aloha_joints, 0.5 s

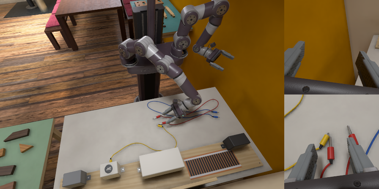R joints -39 63 38 28 141 -86 140, 476 -28 62, 5 -77 -64, -100 -8 1, 56. L joints 79 7 56 134 -48 -97 144, 278 436 258, 85 52 -7, 45 -80 -40, 94. Torso joints 722. Base. Camera 878 -238 897, -60 9 -79, 21 98 -5
[1.371, 0.116, 0.977, 2.332, -0.832, -1.692, 2.515, 1.00, -0.686, 1.102, 0.670, 0.487, 2.463, -1.507, 2.446, 0.59, 0.722, 0.000, 0.000, 0.000]

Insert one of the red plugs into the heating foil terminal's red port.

[1.371, 0.116, 0.978, 2.332, -0.833, -1.694, 2.514, 1.00, -0.692, 1.326, 0.432, 0.352, 2.513, -1.663, 2.411, 0.59, 0.722, 0.000, 0.000, 0.000]
